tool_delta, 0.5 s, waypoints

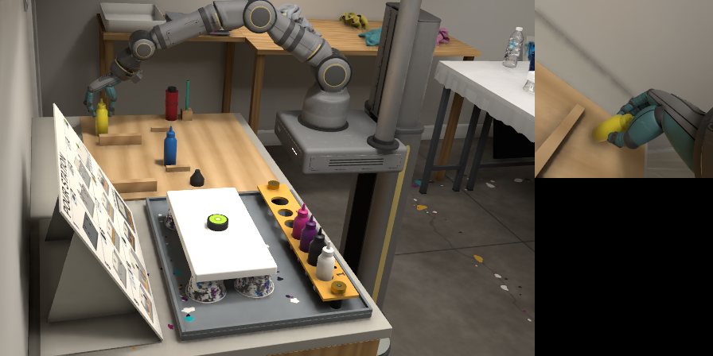R -382 666 1617, 0 100 0, -99 0 -13, 25, tips 12 18 105, 18 56 106, 4 55 105. Base. Camera 741, 5 45 89, 100 -10 0

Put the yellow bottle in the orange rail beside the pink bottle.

R560456442500500487485t503519495i499486496m500495498 B500500500
